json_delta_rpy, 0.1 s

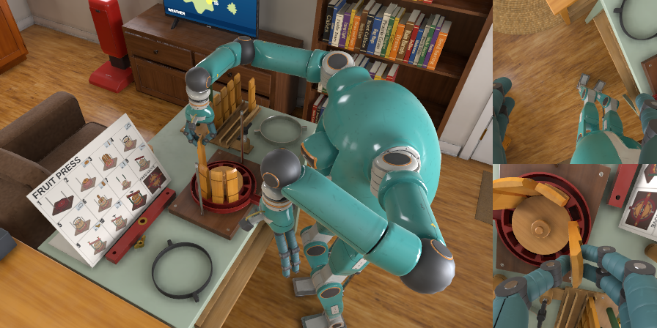R 494 -150 230, 4 0 -100, 95 -32 4, 5, tips 0 -10 145, 12 12 146, -12 11 146. L 359 358 368, 1 -1 -100, 34 -94 1, 126, tips 0 75 145, 12 -74 147, -12 -74 147. Base. Camera 490 851 1129, -10 -69 -71, -99 14 0

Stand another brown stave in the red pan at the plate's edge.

{"right": {"position": {"x": 3.0, "y": 5.9, "z": -4.5}, "rotation": {"roll": 0.1, "pitch": -0.1, "yaw": 4.3}, "grip": 0.00}}
